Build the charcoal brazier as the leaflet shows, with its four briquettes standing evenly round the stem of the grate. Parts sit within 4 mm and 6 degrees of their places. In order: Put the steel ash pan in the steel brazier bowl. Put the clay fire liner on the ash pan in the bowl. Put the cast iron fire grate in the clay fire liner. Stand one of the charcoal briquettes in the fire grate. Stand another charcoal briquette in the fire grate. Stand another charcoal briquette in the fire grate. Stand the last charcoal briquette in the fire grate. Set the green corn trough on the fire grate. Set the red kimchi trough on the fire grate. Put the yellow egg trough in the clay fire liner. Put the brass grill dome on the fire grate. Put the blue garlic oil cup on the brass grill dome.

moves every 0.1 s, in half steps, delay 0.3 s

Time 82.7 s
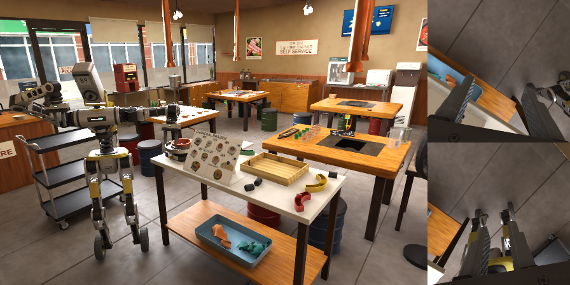C518 R291590607500600499404500473024e228559616 L434633646492596474404499526060e426597730

B553503567
R500500502 B549503562
B545502557
B541502552
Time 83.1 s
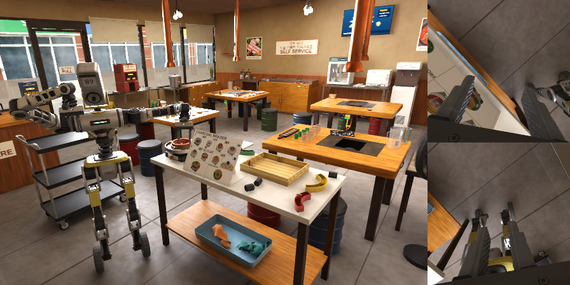C518 R319590587500600499411500455024e251559589 L451633654497596473400499507060e427597734

L500500500 B537501546
B532501540
B527501534
L498498500 B522501528
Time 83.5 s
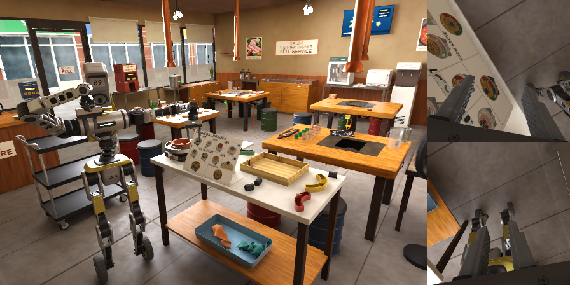C518 R346590574500600499420500440024e279559564 L465633663502596473401499489060e427597738

B517500521
R498500500 B512500515
R496500499 L498500498 B506500508
hold
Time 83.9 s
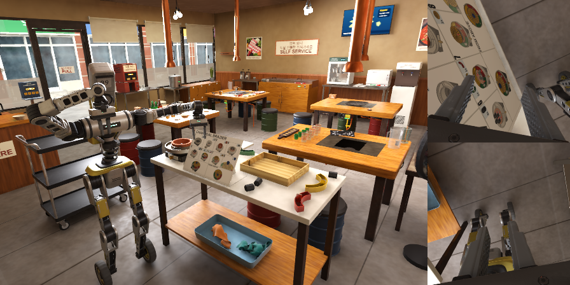C518 R366590568500600499427500431024e301559550 L474633670505596473402499478060e428597740

hold
hold
hold
hold
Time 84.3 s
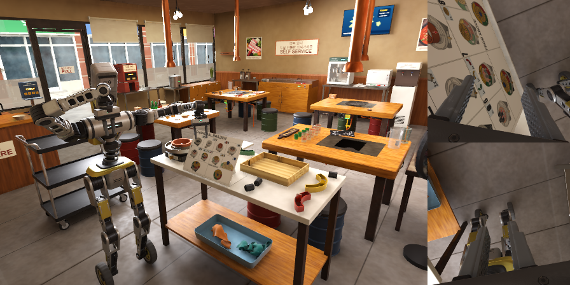C518 R369590567500600499429500430024e303559548 L475633671506596473403499476060e428597740

hold
B504500500
B510500501
B515500501
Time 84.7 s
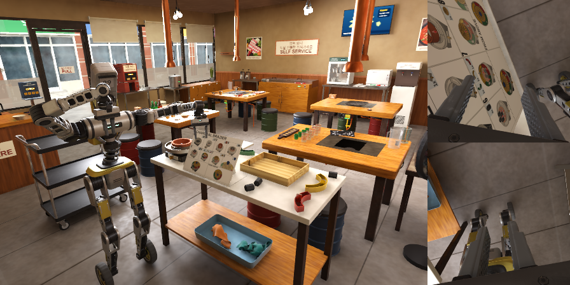C518 R369590568500600499429500430024e303559548 L475633671506596474403499476060e428597740

B520500501
B525500501
B530500502
B534500502
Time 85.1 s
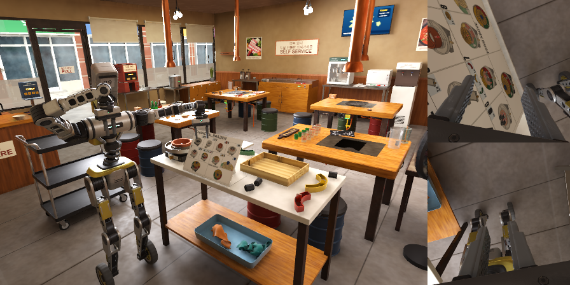C518 R371590565500600499429500430024e306559546 L478633669506596473403499476060e430597738

B538500503
B543500503
B547500503
B551500503
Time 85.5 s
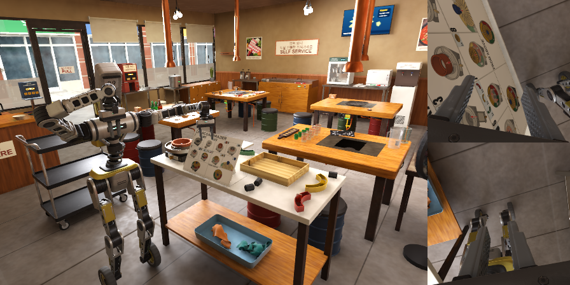C518 R380590557500600499429500429024e315559537 L486633661506596473403499476060e439597729

B554500503
B558500503
B561501504
B564501504
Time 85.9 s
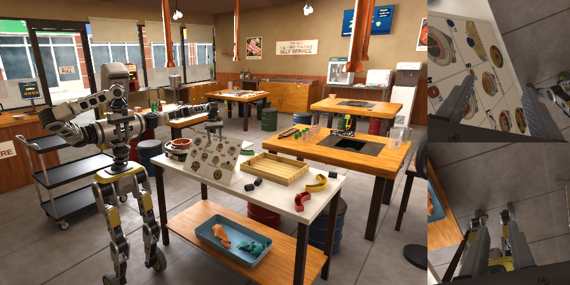C518 R395590543500600499430500429024e330559523 L500633648506596474403499475060e452597716

B567500504
B569500504
B571500505
B572500505
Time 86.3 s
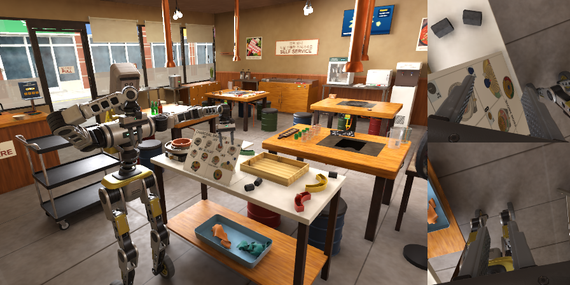C518 R415590526500600499431500428024e350559505 L519633632506596474404499474060e470597699

B574500505
B575501504
B576501504
B576500505
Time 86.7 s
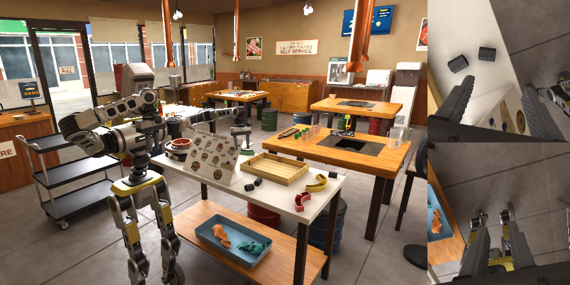C518 R438590505500600499432500427024e373559483 L540633613507596474404499472060e490597680

B576500505
B575500505
B575501505
B574501505
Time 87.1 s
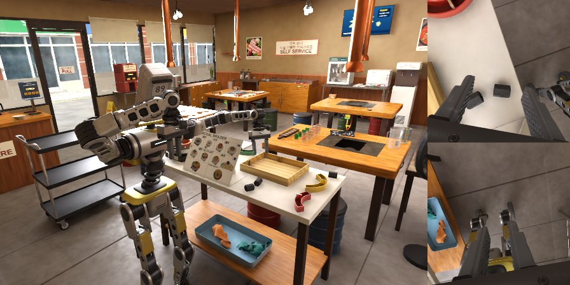C518 R467590481500600499433500426024e405559455 L567633590507596474404499471060e519597654

B572500504
B570500504
B569500504
B567500504
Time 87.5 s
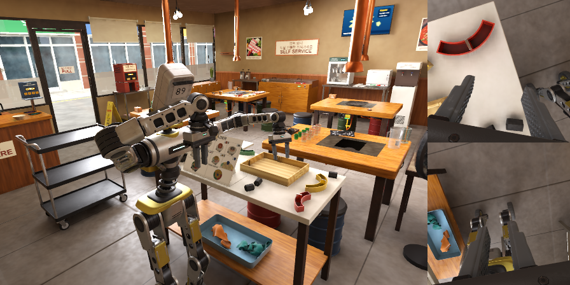C518 R492590461500600499434500425024e431559434 L591633571507596474405499470060e541597634

B564500504
B561500504
B558500504
B554500503
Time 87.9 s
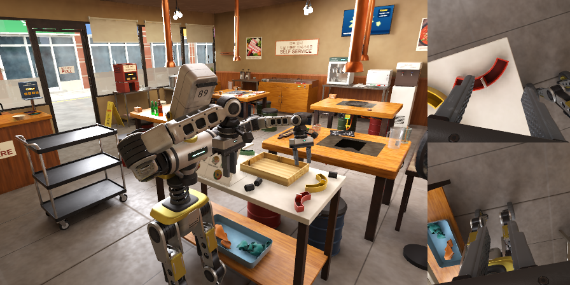C518 R515590442500600499435500424024e454559415 L613633553508596474405499468060e562597616

B550501503
B546501503
B543500503
B538500502
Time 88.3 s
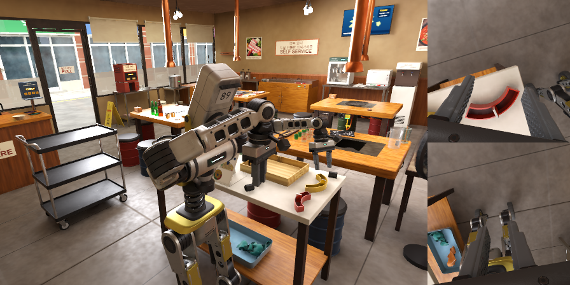C518 R532590428500600499435500424024e469559403 L629633541508596474405499467060e575597605

B534500502
B529500502
B524500502
B519500501
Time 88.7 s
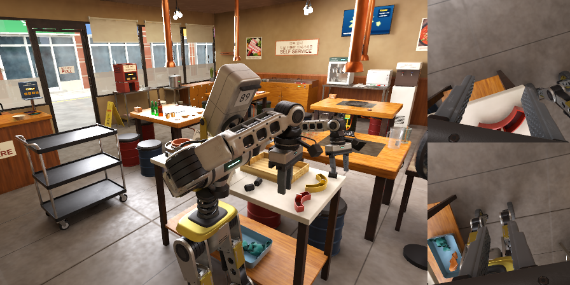C518 R547590417500600499436500423024e484559391 L643633530508596474406499467060e589597594

B514500501
B509500500
B504500500
hold
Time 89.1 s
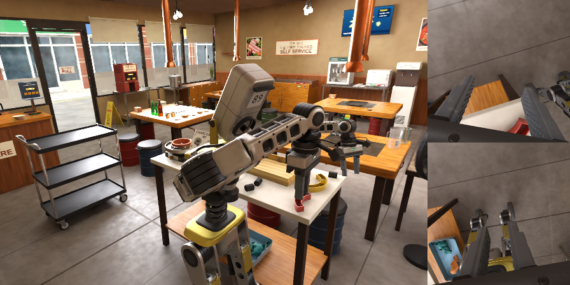C518 R556590410500600499436500423024e493559384 L651633524508596474406499466060e597597588

hold
B501500501
B506500505
B513500511
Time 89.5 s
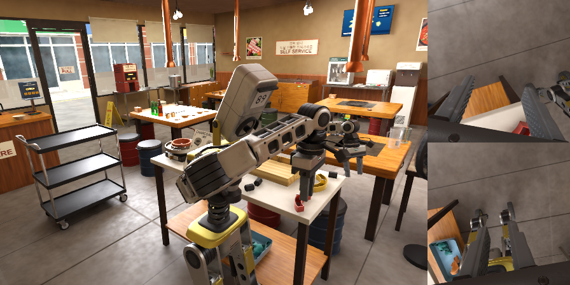C518 R558590409500600499436500423024e495559383 L653633523508596474406499466060e599597586

B522500518
B529501524
L502502500 B536501530
B543501536
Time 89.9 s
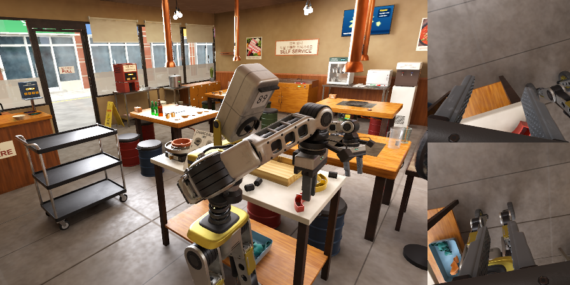C518 R561590408501600499438500422024e498559381 L654633524509596474406499465060e599597586

R502500500 B549502542
B554503546
B559503550
B563503554
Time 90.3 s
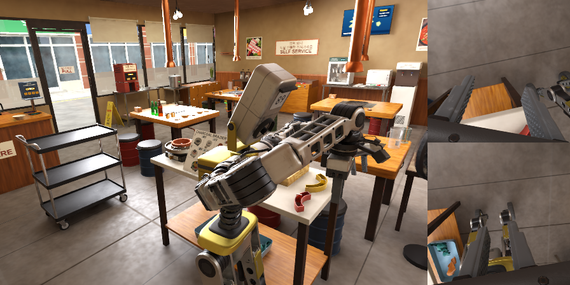C518 R580590404501600499445500417024e520559372 L663633528511596475410499457060e602597585

L500500500 B566503557
B569504559
R502500502 B571504561
B572504562
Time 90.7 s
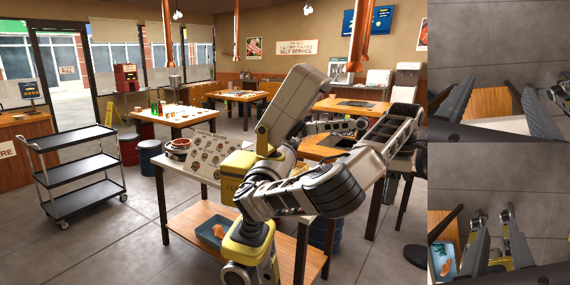C518 R618590402501600500460500409024e570559359 L679633538515596477418499442060e610597584

B573504562
L500500502 B572504561
B570504560
B567504558
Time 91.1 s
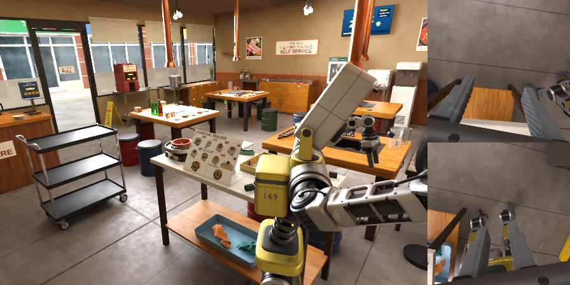C518 R653590406500600500475500403024e607559356 L691633549518596480429499430060e615597585

B564503555
B560503552
B556503548
L500500500 B550502543
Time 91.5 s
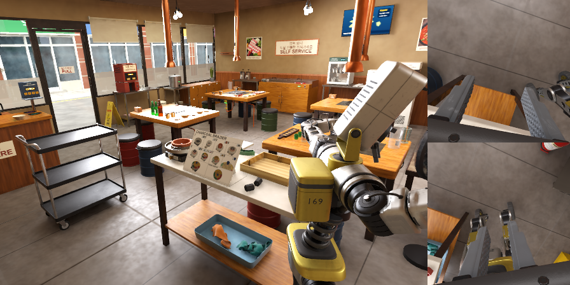C518 R692590417500600500492500400024e655559360 L704633565522596484442499418060e623597586

B544501538
B538501532
B531501526
R498500500 B523500520
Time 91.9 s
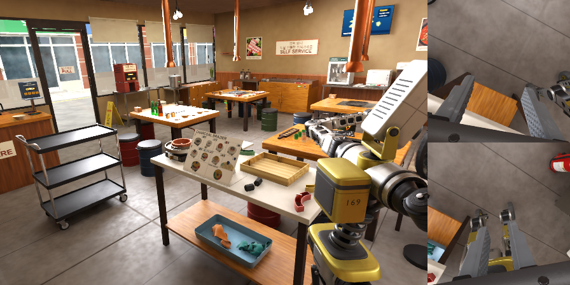C518 R724590433500600500508500400024e700559371 L712633581524596487456499410060e629597588

B516500514
L498498498 B508500507
R498500498
hold
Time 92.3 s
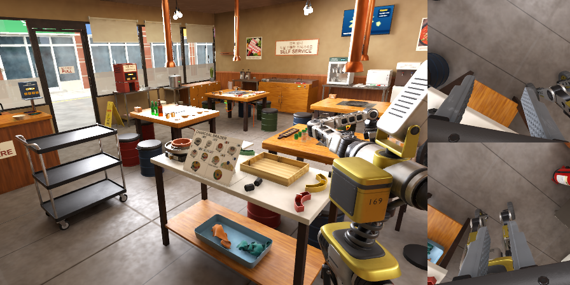C518 R737590441500600500515500401024e714559376 L715633588525596489462499407060e631597589

hold
hold
L502500502
L498498510503500505500
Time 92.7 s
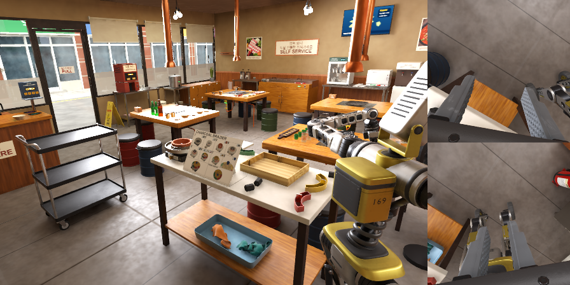C518 R738590442501600500516500401024e717559377 L715633589525596489463499407060e632597590

L493500521505502513500
L489512539510504527500
L482526560516506536500
L474544580522508548500
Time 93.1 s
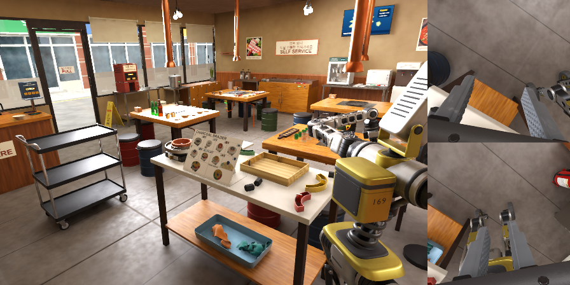C518 R738590442501600500516500401024e717559377 L715633590522597491463499407060e634597590

L466556595527508555500
L461566600528508560500
L458572597528508558500
L455576590529510554500
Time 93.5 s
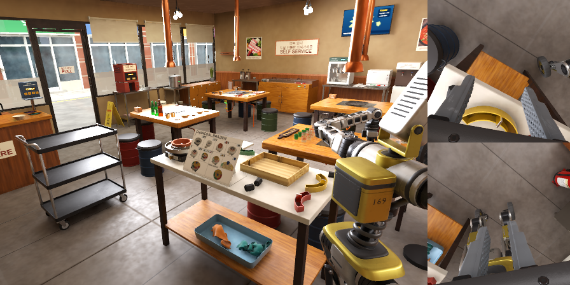C518 R739590442501600500516500401024e717559377 L711639604493600502459499409060e647600590

L456578584528510549500
L461578571524508540500
L469576555520506531500
L477568538514504520500
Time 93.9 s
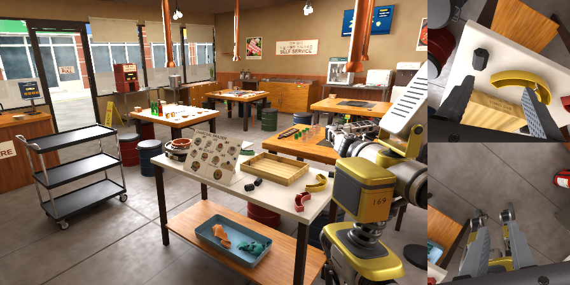C518 R739590442501600500516500401024e717559377 L703653622459589520455499411060e657604589

L486558524510502512500e528520486
L493544513505502505500
L499528506502502502500
L498516502
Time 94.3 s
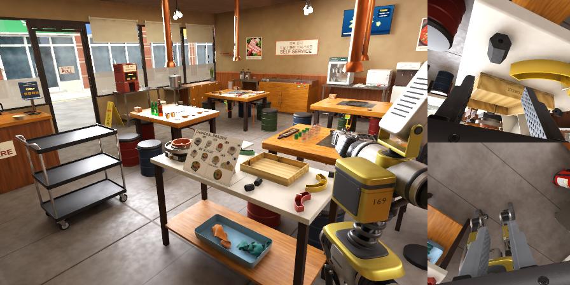C518 R739590442501600500516500401024e717559377 L696670634440572533451500413060e667612585

hold
hold
hold
L493512503
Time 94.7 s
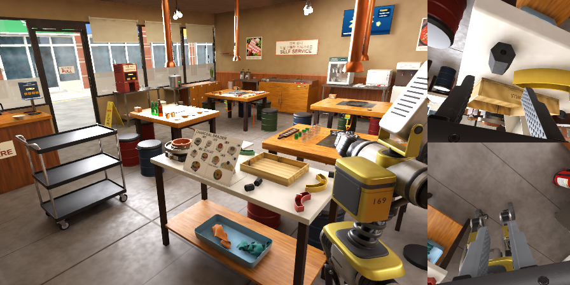C518 R739590442501600500516500401024e717559377 L695675635438571535451499413060e669614584

L486526507500498498500
L479544512
L478556514
L481556510
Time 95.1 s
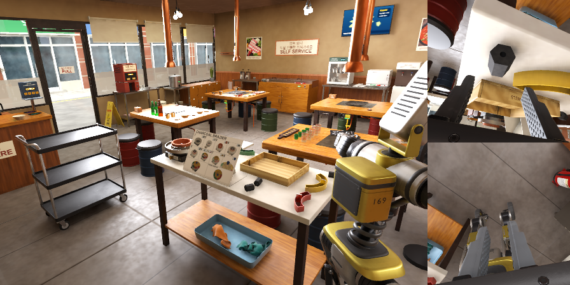C518 R739590442501600500516500401024e717559377 L694678636439571535451500413060e668615584

L486546507
L491534504
L495524503
L498512502
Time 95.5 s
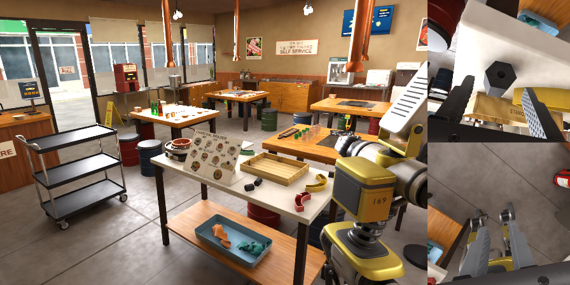C518 R739590442501600500516500401024e717559377 L690688638439571534451500413060e669619582

hold
hold
hold
L500500500502500500460
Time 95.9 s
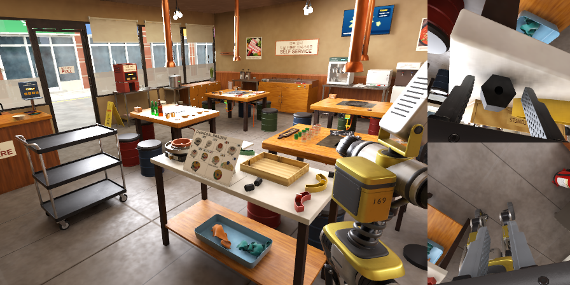C518 R739590442501600500516500401024e717559377 L689692639439571534451500413060e670622581

L500500500500500500460
L500500500500500500460
L500500500500500500490
L500500500500500500490
L500500500500500500490
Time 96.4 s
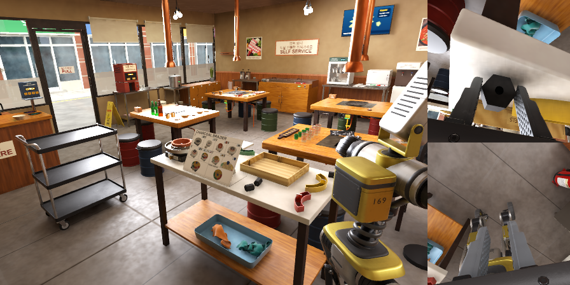C518 R739590442501600500516500401024e717559377 L689692639439571535451500413040e670622581

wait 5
L500486500
L500466500500498500500
L498438502498492498500
L494418501496484491500
L485406501492468480500
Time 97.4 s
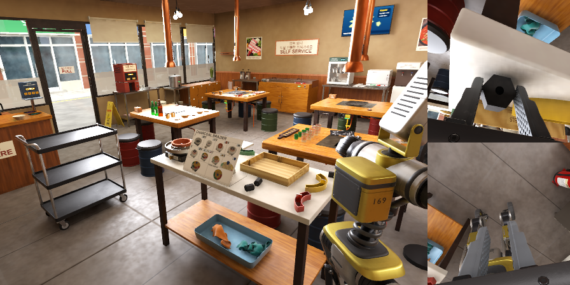C518 R739590442501600500516500401024e717559377 L689691639439571535451500413040e670621581

L477406501488450471500
L475414501489442465500
L477426501494440464500
L479436503498440465500
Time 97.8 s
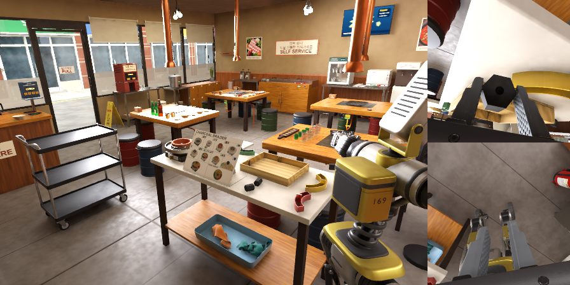C518 R739590442501600500516500401024e717559377 L687675639441577525463501407040e663613586

L480442506502440464500
L482446508508442463500
L479448510510442463500
L479450512514442464500
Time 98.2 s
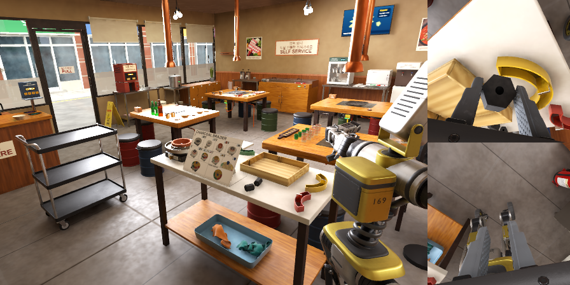C518 R739590442501600500516500401024e717559377 L682657639462592496512500401040e651604590

L481454512518442467500
L481460512519446471500e418474492
L481464512520450476500e427482488
L483472511518458482500
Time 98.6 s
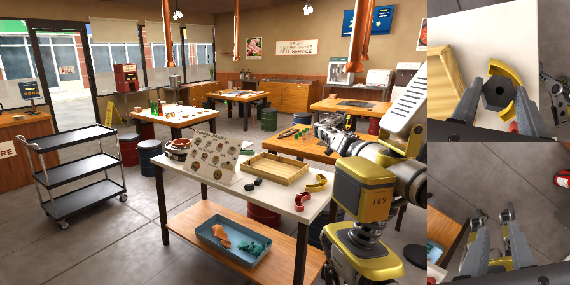C518 R739590442501600500516500401024e717559377 L678647641487599494548501412040e638599590

L488480508514466485500
L490490506510476490500
L493494505508486494500
L497498503504494499500
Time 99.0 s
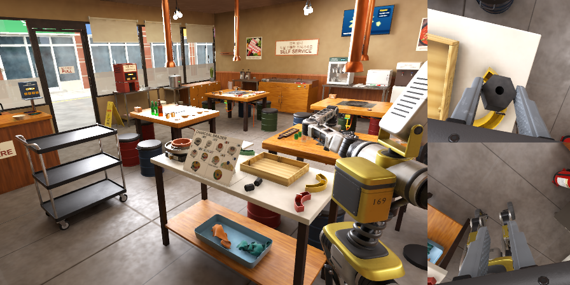C518 R739590442501600500516500401024e717559377 L674639644507599509578500438040e620594587

hold
L500500500500500500500
hold
hold
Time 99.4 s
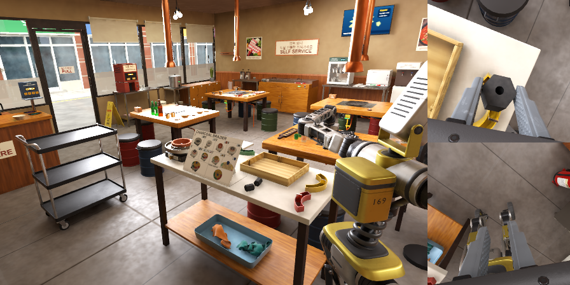C518 R739590442501600500516500401024e717559377 L673638645510599514584499446040e617593586

B496500496
B490500490
B483500483
B476501476
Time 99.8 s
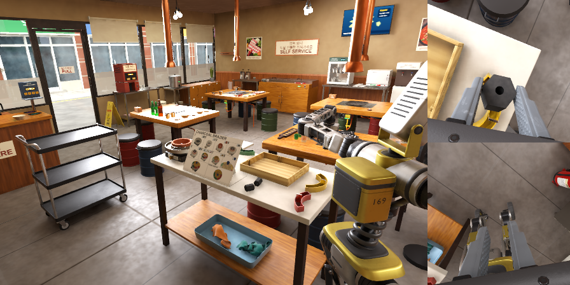C518 R739590442501600500516500401024e716559377 L673638645510598514584499446040e617593586

L500500498 B470501468
B463501462
R498500498 B457501456
L500498500 B452502450
